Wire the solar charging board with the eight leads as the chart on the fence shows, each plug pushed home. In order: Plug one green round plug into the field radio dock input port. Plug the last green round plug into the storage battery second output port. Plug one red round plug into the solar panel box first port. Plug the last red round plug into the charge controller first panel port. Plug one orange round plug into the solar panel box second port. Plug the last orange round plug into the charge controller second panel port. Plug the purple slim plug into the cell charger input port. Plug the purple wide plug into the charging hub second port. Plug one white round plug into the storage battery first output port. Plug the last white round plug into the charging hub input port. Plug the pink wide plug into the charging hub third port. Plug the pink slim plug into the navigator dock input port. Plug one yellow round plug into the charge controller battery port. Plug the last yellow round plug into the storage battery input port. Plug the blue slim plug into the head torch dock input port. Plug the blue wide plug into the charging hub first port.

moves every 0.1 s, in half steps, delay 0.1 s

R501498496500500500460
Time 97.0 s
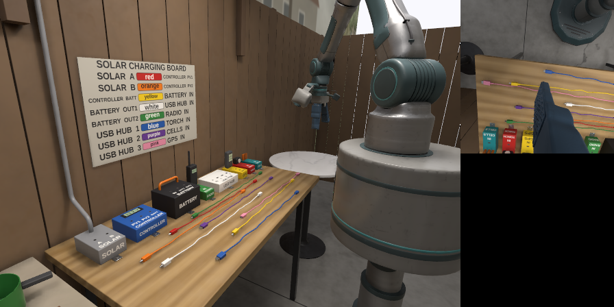C515 R594551541500600500433500426090e604413479

R492492500500510500460
R480484505500526500460
R461474513501536502460
R444466519503540503472
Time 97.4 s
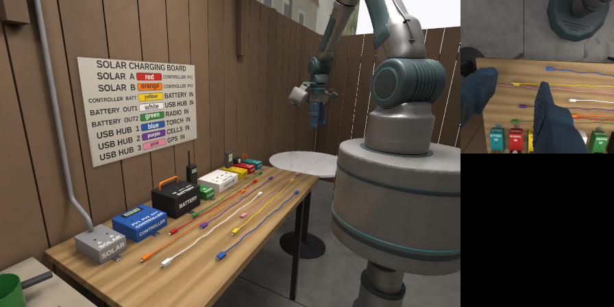C515 R591549542500600500425500434049e604413479

R432458526505540506500
R423454528507540506500
R421450529506538508500
R418448530506538508500
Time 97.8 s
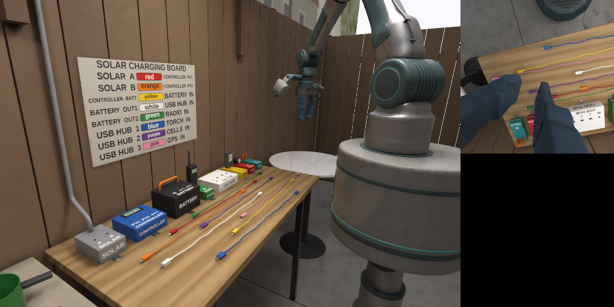C515 R577541548497600504409499458022e600413477

R418448532505538510500
R416450532505538510500
R416450532505538512500
R418450530503538511500
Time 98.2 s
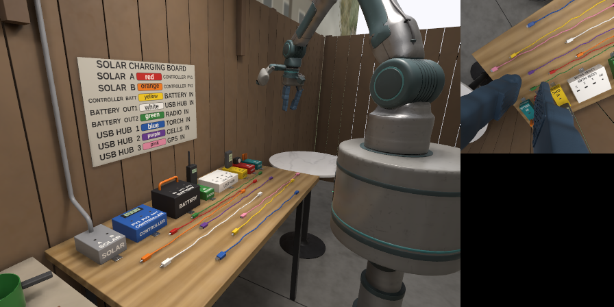C515 R560531555493599509401494484022e595413476

R421450529502538513500
R421452529502538513500
R423452528502538513500
R428454527500538513500
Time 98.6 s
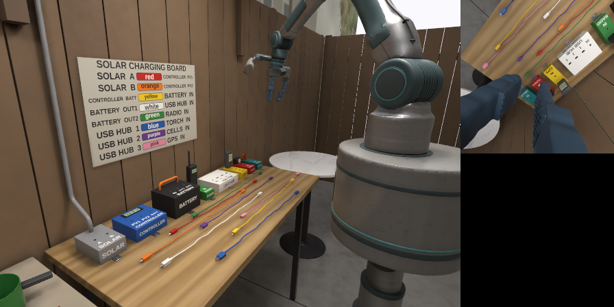C515 R544521562488598513402486512022e590414477

R433458524498538514500
R439462522498538514500
R449466518497538512500
R459474511495538511500
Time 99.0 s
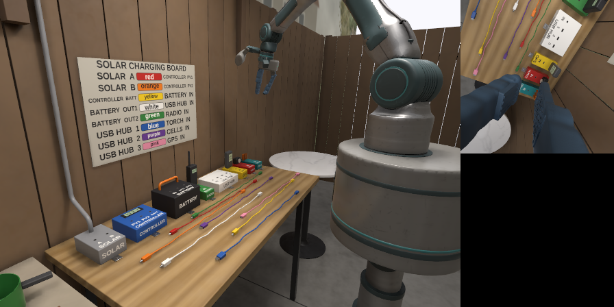C515 R530513568483597516410478538022e585417479

R476482505495528509500
hold
R499496498
hold
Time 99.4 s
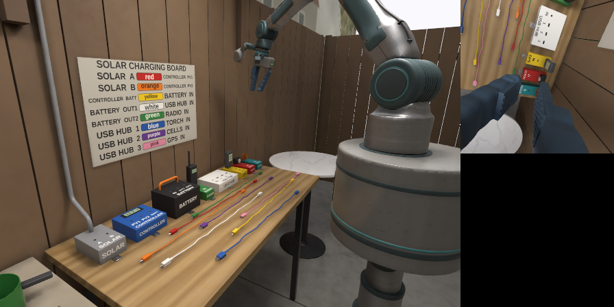C515 R526511570481597516419475553022e583419480

hold
hold
R501496496
R502494494
hold
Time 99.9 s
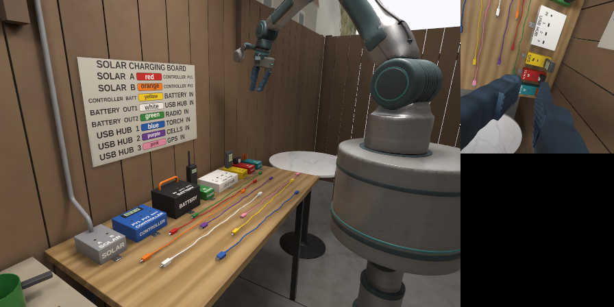C515 R526511570481597516418475552022e583419480

R502496494
hold
hold
B500499500
B501492500
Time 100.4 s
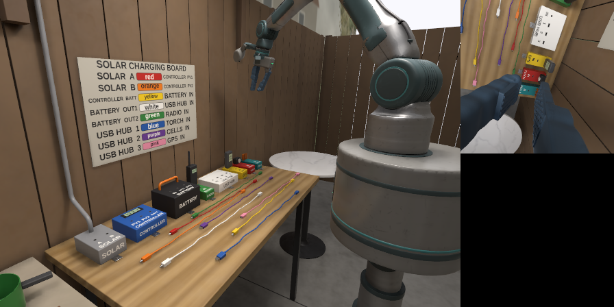C515 R526511570481597516418475552022e583418480

B504478500
B507462500
B509450500
B510443499
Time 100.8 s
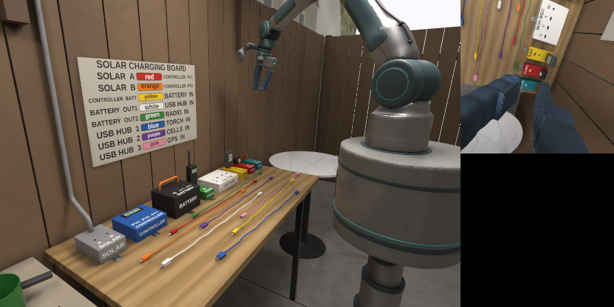C515 R529510575481597516418475552022e588418487

B510441499
B510445500
B508454500
B506468500
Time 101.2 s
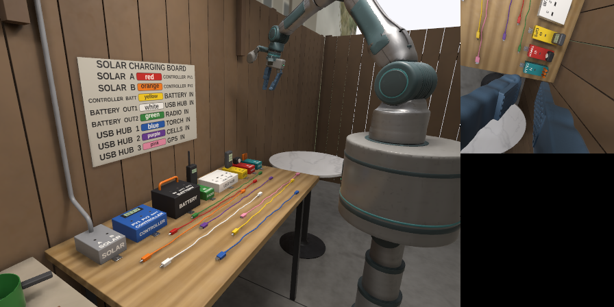C515 R544511597480597516419475552022e600418506

B503484500
hold
hold
hold
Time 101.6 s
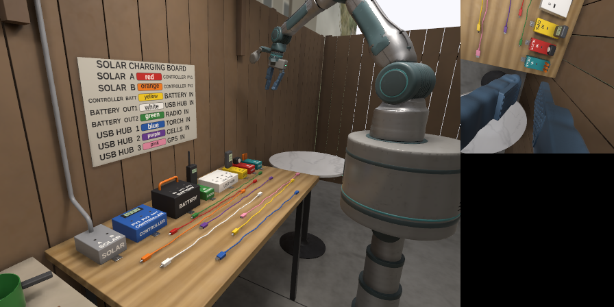C515 R547510603481597516418475552022e605418513

hold
hold
hold
hold
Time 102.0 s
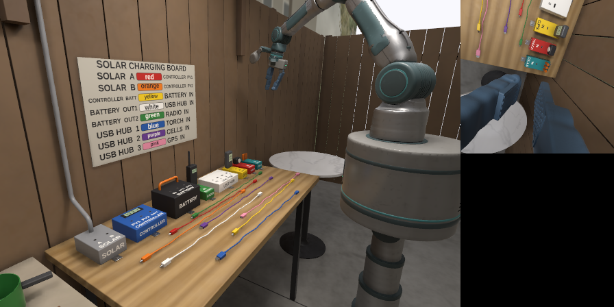C515 R548511604481597516419475552022e605418514

hold
R501500496
R501506498e496514505
R501514498e496522505
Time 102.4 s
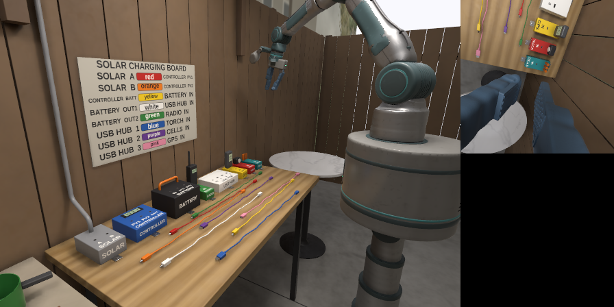C515 R548511604481597516418475552022e605418514

R501522496e496532505
R501528496e497536503
R501536496e497544503
R499542496e496548505
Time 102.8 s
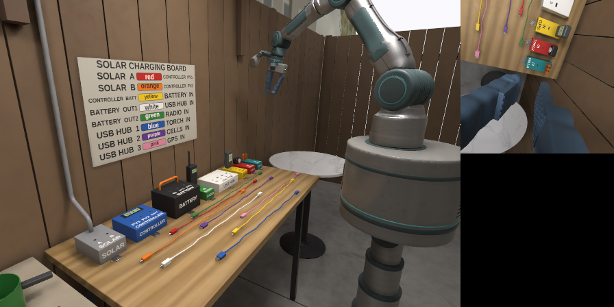C515 R548516604481597516418475552022e605423514

R499550496e496550505
R501552496e496550507
R501550496e496550507
R501542496e496548505
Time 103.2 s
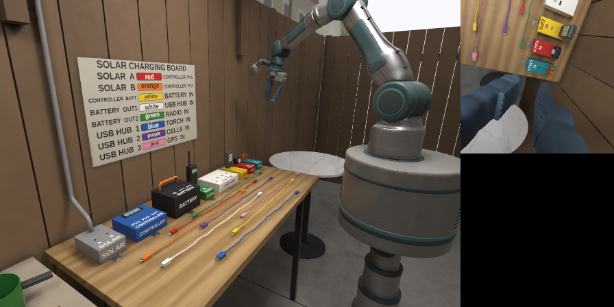C515 R548527604481597516418475552022e605432514

R501540496e496548505
R501540496e496548505
R501542498e496548505
R499540498e496548505
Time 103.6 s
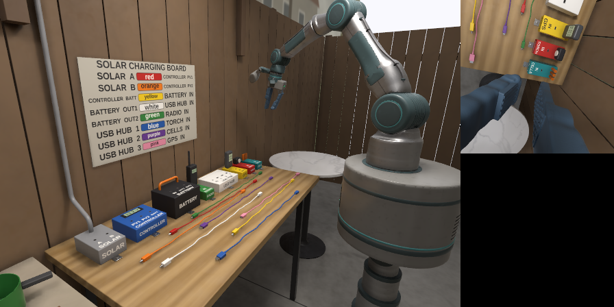C515 R548536604481597516418475552022e605441514

R499536496e497548503
R501540496e497548503
R501540496e497548503
R501544498e496548505
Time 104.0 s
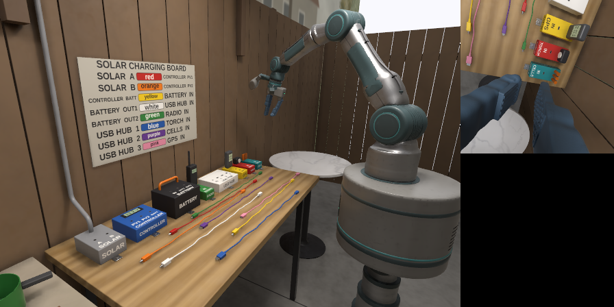C515 R548545604481597516418475552022e605450514

R499540496e496548505
R501540496e497548503
R501542496e497548503
R501542498e496548505
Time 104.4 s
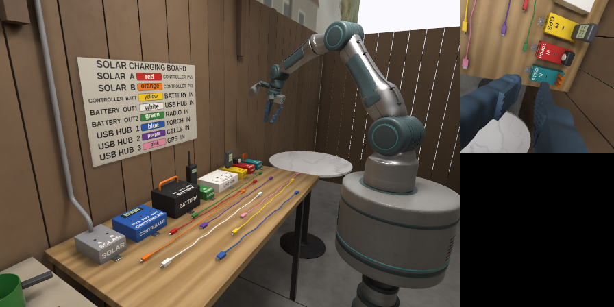C515 R548554604481597516418475552022e605459514

R501540498e496546505
R501538496e497546503
R501540496e497548503
R499540496e497548503
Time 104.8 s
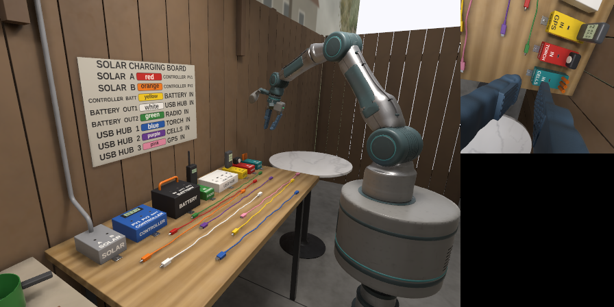C515 R548563604481597516418475552022e605468514

R499542498e496548505
R501540498e497546503
R501540498e497546503
R501536496e497546503
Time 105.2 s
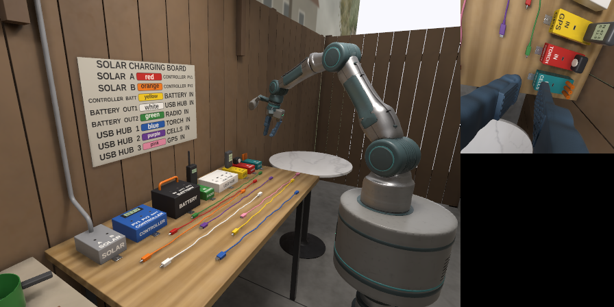C515 R548571604481597516418475552022e605477514

R501538496e497546503
R501538496e497546503
R501540498e496548505
R501542498e497548503
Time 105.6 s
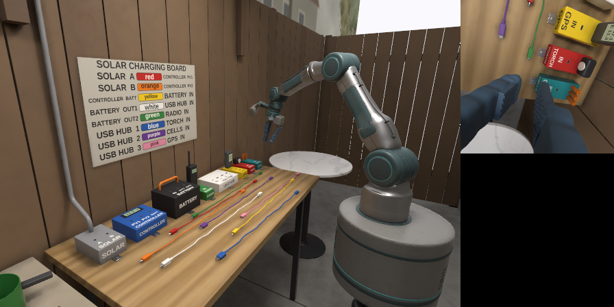C515 R548581604481597516418475552022e605486514

R501542498e496548505
R501542496e497546503
R499540496e497546503
R499540498e497548503
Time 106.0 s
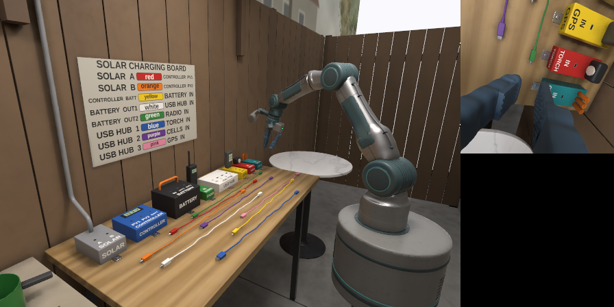C515 R548589604481597516418475552022e605495514

R501534498e497548503
R501530498e499546502
R501520498e499536502
R501512498e497522503
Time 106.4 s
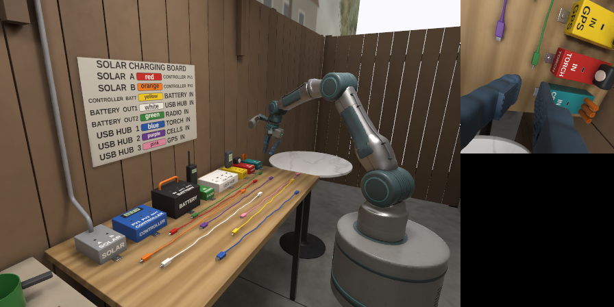C515 R548597604481597516418475552022e605504514

R501504498e497510503
hold
hold
hold
R481536492502500499500
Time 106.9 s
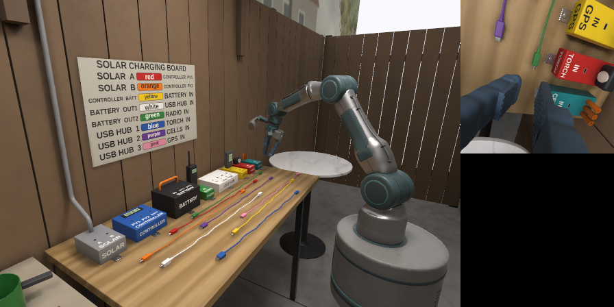C515 R548598604481597516418475552022e605506514

R464574489
R454598487505502497500
R460590488
R472570488504500499500
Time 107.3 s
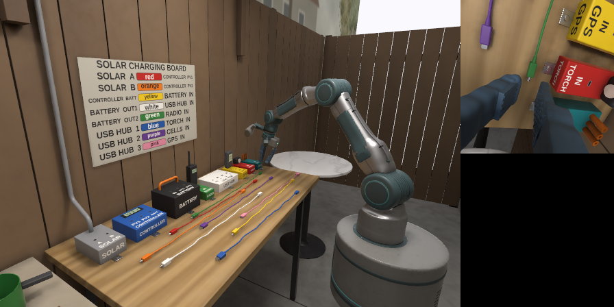C515 R542611603482597517418475552022e600510517

R486550490
R496530493
R502520494
R506510495
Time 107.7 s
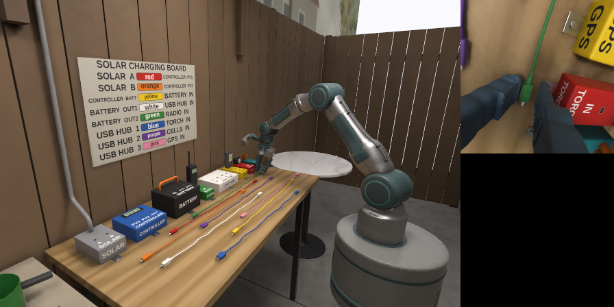C515 R538623601482597519418475552022e596514519

R506502495
R503502497
R503506497
R501508498
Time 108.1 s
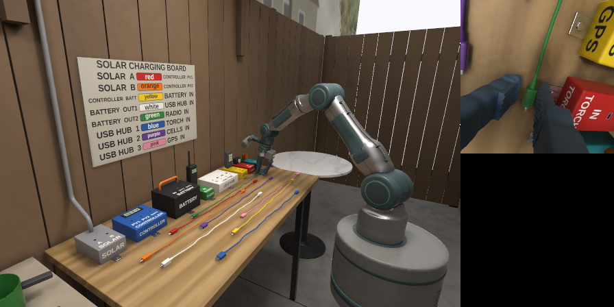C515 R539625600482597519418475552022e596514519

R501508498
R501506498
R501508498500500500478
hold
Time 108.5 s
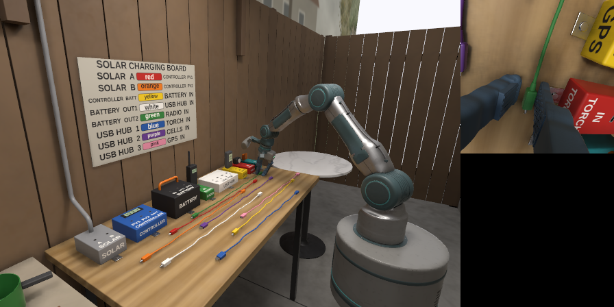C515 R539626600482597519418475552022e596515520

hold
hold
hold
hold
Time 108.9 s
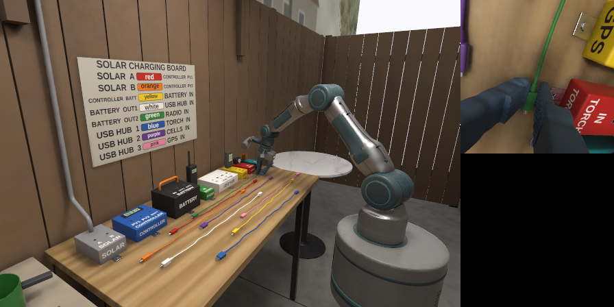C515 R539626600482597519418475552011e596515520

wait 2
R498490499
R498472499
R499446498
R501432496499508502500
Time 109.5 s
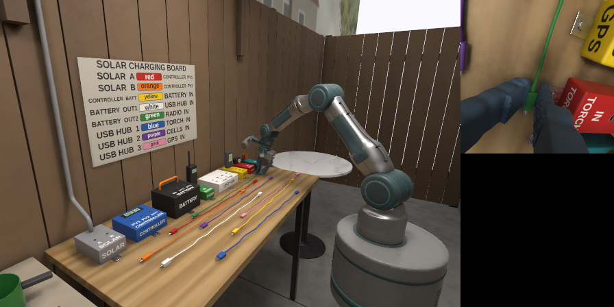C515 R539625601482597519418475552011e596514519

R501450496493544508500
R501480498485584516500
R501498498479606521500
R502500501479610521500
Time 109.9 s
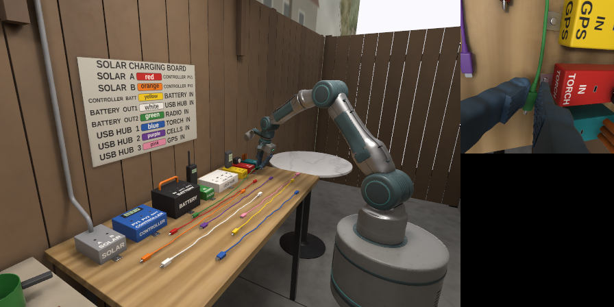C515 R539616600482596519439474575011e598511516

R502498499480610519500
R499494496482604520500
R486474483495574526500
R474454469510538530500
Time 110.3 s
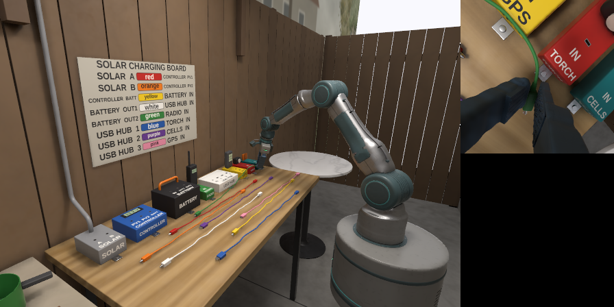C515 R539616600482596519512483598011e598511516

R456450450518518530500
R441462433518514532500
R429474421517512534500
R427476414517510534500
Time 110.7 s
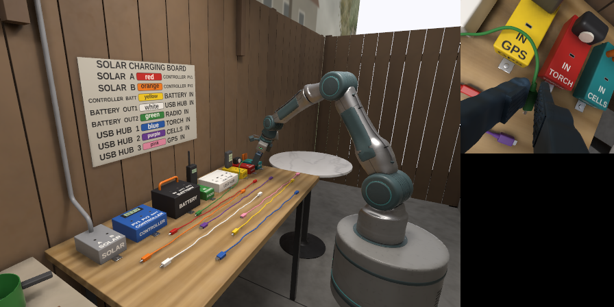C515 R530608592467589533537480591011e601502505

R428474412515508534500
R428474412515508536500
R427474414515506536500
R426472412513506533500
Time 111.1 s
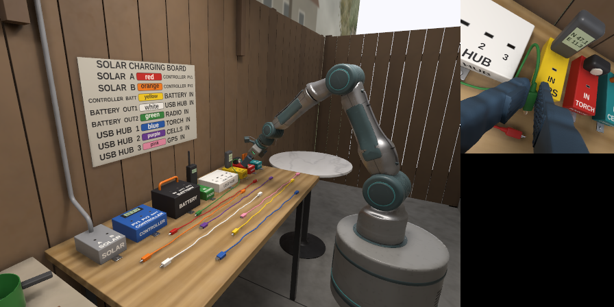C515 R515603575450574546548479585011e602497493

R422470410513504533500
R424470409513504535500
R426470410513504535500
R428470412513504535500
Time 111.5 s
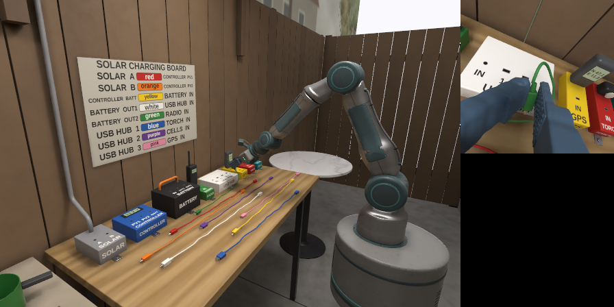C515 R500598558438556555556483581011e598496484

R429472415514504537500
R431472415514504537500
R433474416514504537500
R437478423514504537500
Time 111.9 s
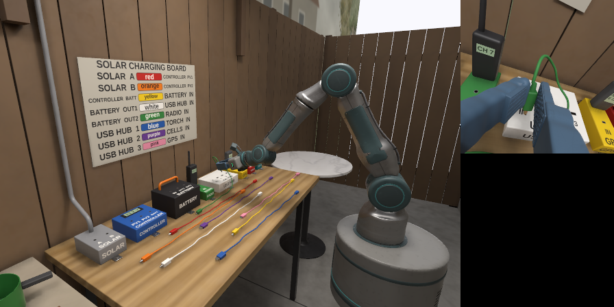C515 R485593540429533562563490577011e589499478

R446502443513506533500
R457524462511508526500
R476524483508506515500
R491508495
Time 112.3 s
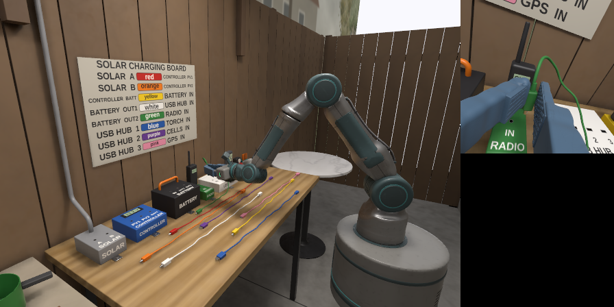C515 R473593527427511567568498574011e574507473

R504496501499500502500
R504496501
hold
hold
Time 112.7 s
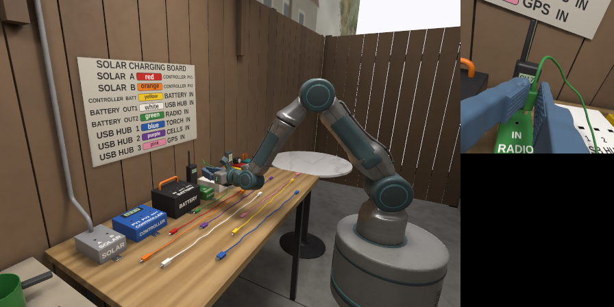C515 R472594527427508568569499573011e571510473

hold
R503496503500502500500
R505496504
hold
hold
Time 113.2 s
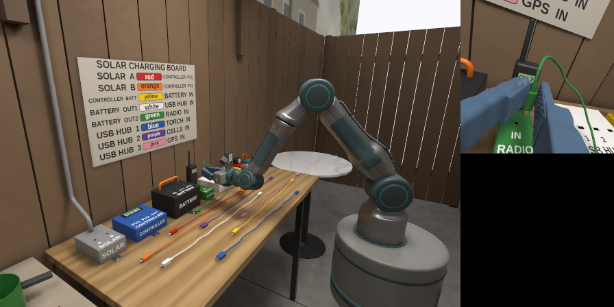C515 R472594527428508569569499572011e571510473

hold
R476524518
R453550532501500502500
R459558527
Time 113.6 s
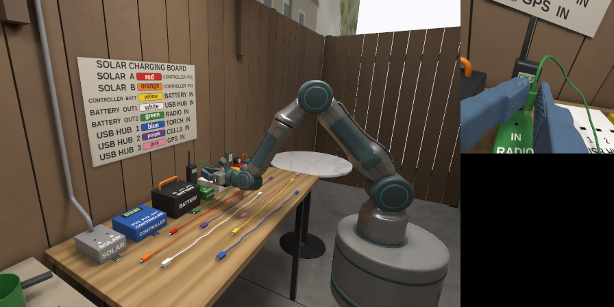C515 R471595528428508569569499572011e569511473

R487538509
R504514499500498500500
hold
R502498501
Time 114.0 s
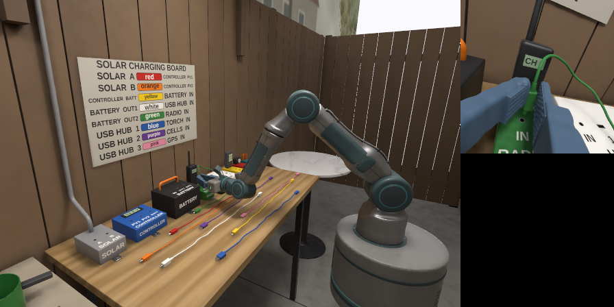C515 R465605532428507569569499572011e561519476

hold
hold
R500504500
R500510500
R500512500
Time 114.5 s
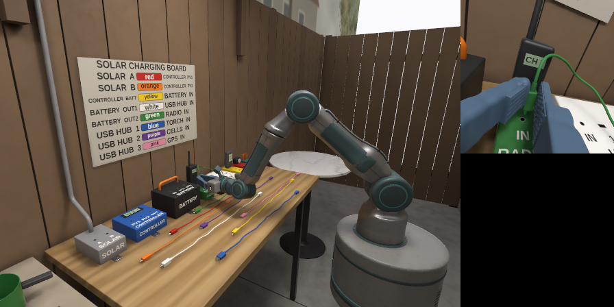C515 R465605532428507569569499573011e561519477

R502508499
R502504499
R504506501
R502510501
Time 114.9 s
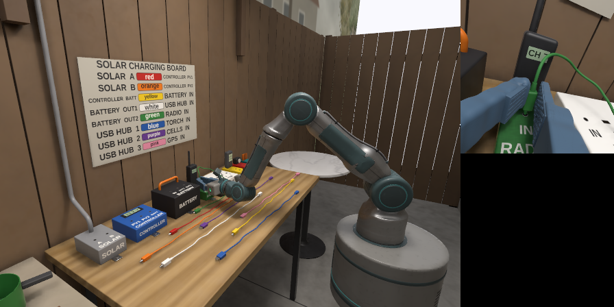C515 R465608532428507569569499573011e560521477

R502514501
R502518501
R502522501
R502528501
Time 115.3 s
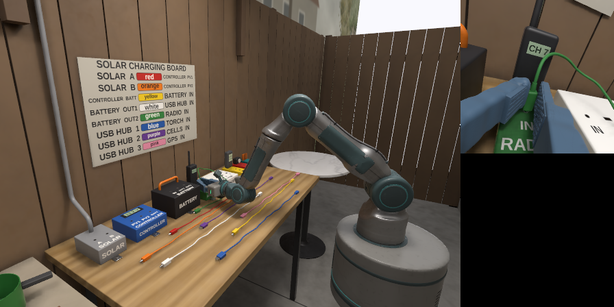C515 R465610532428507569569499573011e558523477

R502526501
R500528500
R500526500
R500516500
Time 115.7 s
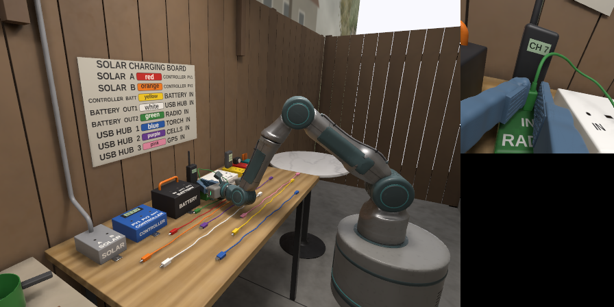C515 R465610532428504569569499572011e557524477

R500506500
R500500500
R500496500
R502494501
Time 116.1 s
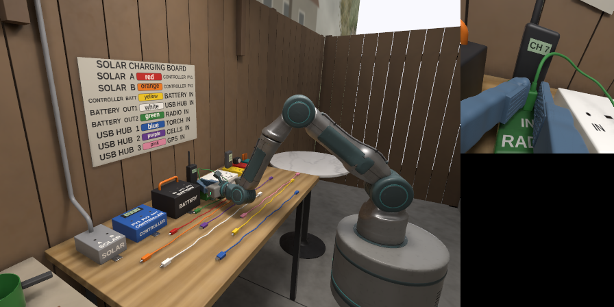C515 R465610532428507569569499572011e558523477

hold
hold
R502494501500500500510
R502494501500500500506
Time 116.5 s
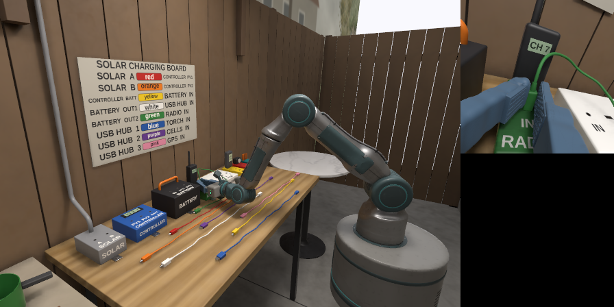C515 R465610532428508569569498573011e558522477

hold
hold
R507496496
R516492488
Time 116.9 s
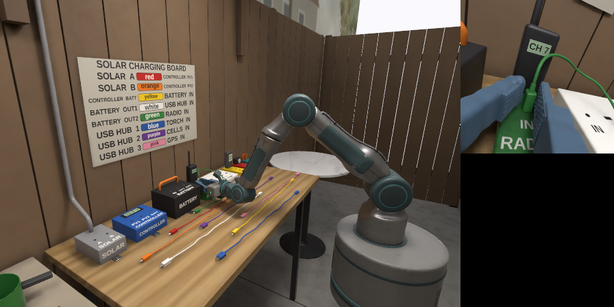C515 R465610532428508569569498573017e559522477

R529486479
R537474473
R546458465498498499500
R554440459495494496500
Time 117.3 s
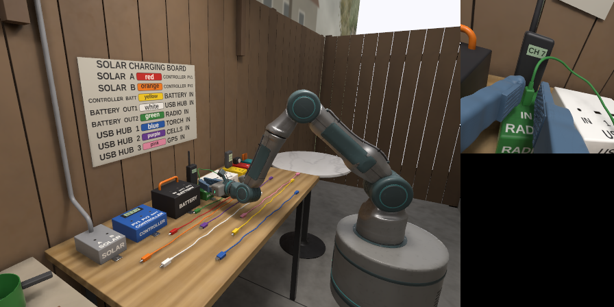C515 R469608528428508569569498573017e561519475

R553436455488488490505
R545448453484482483500
R531472451481478478500
R518490453483478474500
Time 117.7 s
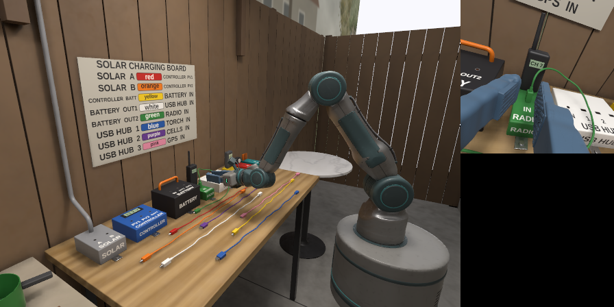C515 R480596517422519560561499579022e578504470

R509500457483478474500
R504502457483478474500
R502502459483476472500
R500500458485476473500
